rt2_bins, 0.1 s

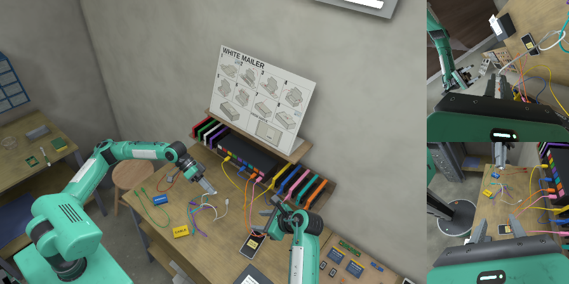R 579 -272 347, -4 72 -69, 97 20 16, 51. L 572 -50 325, 7 -86 -50, 67 41 -62, 11. Base. Camera 72 -541 1256, 52 50 -69, 69 -73 -1

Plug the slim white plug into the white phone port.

0 128 128 128 128 128 128 137 130 129 144 119 136 136 255 128 128 128
